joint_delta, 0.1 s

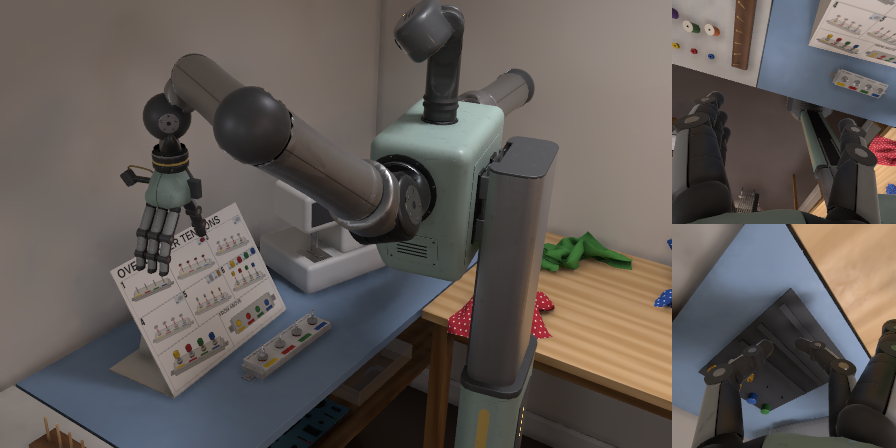R joints 71 103 -110 56 -58 24 -82, 123 -828 103, 1 0 -100, -67 75 0, 24, tips 0 -22 145, 23 103 129, 0 20 147, -23 103 129. L joints 162 53 -141 121 -83 38 -128, 405 339 430, 0 0 -100, 0 -100 0, 126, tips 0 76 145, 23 -74 147, 0 -74 147, -23 -74 147. Torso joints 808. Base. Camera -313 1335 1047, 35 -83 -43, -92 -40 2

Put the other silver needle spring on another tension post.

R499494500495498500501499t500500500i500500500m500500500r500500500 L492494500492504500498500 B533494499
